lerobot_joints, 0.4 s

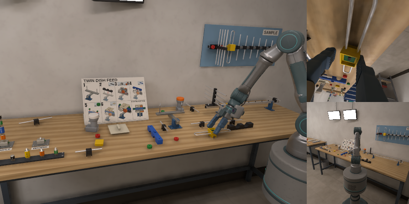R joints -9 19 135 72 26 -125, 442 168 40, 19 46 -87, -92 38 0, 58. Torso joints 164. Base. Camera -206 1275 631, 69 -64 -33, -66 -75 5
{"j1.pos": -8.5, "j2.pos": 19.4, "j3.pos": 135.4, "j4.pos": 71.6, "j5.pos": 26.5, "j6.pos": -125.0, "grip.pos": 65, "t1.pos": 163.9, "forward.pos": 0.0, "left.pos": 0.0, "turn_left.pos": 0.0}

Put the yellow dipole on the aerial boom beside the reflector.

{"j1.pos": -8.7, "j2.pos": 19.3, "j3.pos": 135.7, "j4.pos": 72.4, "j5.pos": 26.0, "j6.pos": -125.9, "grip.pos": 41, "t1.pos": 163.9, "forward.pos": -0.1, "left.pos": -0.1, "turn_left.pos": 0.0}
